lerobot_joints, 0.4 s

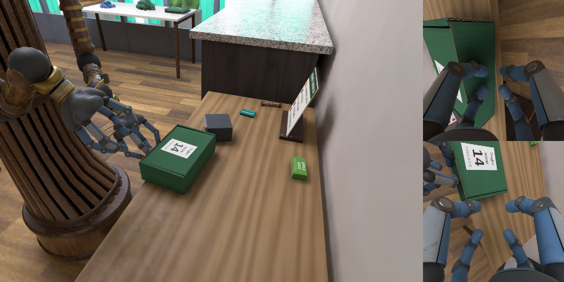R joints 74 -3 -60 130 18 -94 51, 620 -265 1020, 60 21 -78, 46 -88 12, 69, tips 0 -45 179, 45 0 179, 0 44 179, -45 0 179. L joints 15 3 -61 98 -25 -67 87, 607 -108 839, 67 -9 -74, -61 -63 -48, 39, tips 0 30 179, 29 1 178, -1 -28 178, -30 0 179. Torso joints 488. Base. Camera 1023 -760 1465, -20 77 -60, 96 28 3
{"right_j1.pos": 74.2, "right_j2.pos": -3.3, "right_j3.pos": -60.1, "right_j4.pos": 129.9, "right_j5.pos": 17.9, "right_j6.pos": -94.2, "right_j7.pos": 51.5, "right_grip.pos": 36, "right_thumb_x.pos": 0.0, "right_thumb_y.pos": -44.6, "right_thumb_z.pos": 179.0, "right_index_x.pos": 44.7, "right_index_y.pos": -0.1, "right_index_z.pos": 178.7, "right_middle_x.pos": 0.0, "right_middle_y.pos": 44.4, "right_middle_z.pos": 178.7, "right_ring_x.pos": -45.2, "right_ring_y.pos": -0.1, "right_ring_z.pos": 179.3, "left_j1.pos": 14.6, "left_j2.pos": 2.9, "left_j3.pos": -60.7, "left_j4.pos": 98.4, "left_j5.pos": -24.8, "left_j6.pos": -67.0, "left_j7.pos": 87.1, "left_grip.pos": 20, "left_thumb_x.pos": 0.0, "left_thumb_y.pos": 29.8, "left_thumb_z.pos": 178.7, "left_index_x.pos": 28.7, "left_index_y.pos": 0.6, "left_index_z.pos": 178.1, "left_middle_x.pos": -1.1, "left_middle_y.pos": -28.4, "left_middle_z.pos": 178.3, "left_ring_x.pos": -29.6, "left_ring_y.pos": -0.3, "left_ring_z.pos": 178.5, "t1.pos": 487.8, "forward.pos": 0.0, "left.pos": 0.0, "turn_left.pos": 0.0}

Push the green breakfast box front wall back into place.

{"right_j1.pos": 74.2, "right_j2.pos": -3.4, "right_j3.pos": -60.1, "right_j4.pos": 130.0, "right_j5.pos": 17.9, "right_j6.pos": -94.3, "right_j7.pos": 51.4, "right_grip.pos": 36, "right_thumb_x.pos": 0.0, "right_thumb_y.pos": -44.6, "right_thumb_z.pos": 179.1, "right_index_x.pos": 45.2, "right_index_y.pos": -0.1, "right_index_z.pos": 178.7, "right_middle_x.pos": -0.4, "right_middle_y.pos": 44.9, "right_middle_z.pos": 178.7, "right_ring_x.pos": -45.3, "right_ring_y.pos": -0.1, "right_ring_z.pos": 179.2, "left_j1.pos": 11.2, "left_j2.pos": 11.5, "left_j3.pos": -62.6, "left_j4.pos": 93.3, "left_j5.pos": -21.1, "left_j6.pos": -69.6, "left_j7.pos": 95.4, "left_grip.pos": 21, "left_thumb_x.pos": 0.0, "left_thumb_y.pos": 29.6, "left_thumb_z.pos": 178.7, "left_index_x.pos": 30.8, "left_index_y.pos": -1.0, "left_index_z.pos": 179.8, "left_middle_x.pos": 1.5, "left_middle_y.pos": -31.6, "left_middle_z.pos": 179.5, "left_ring_x.pos": -29.7, "left_ring_y.pos": -0.3, "left_ring_z.pos": 178.5, "t1.pos": 487.6, "forward.pos": 0.1, "left.pos": 0.0, "turn_left.pos": 0.0}
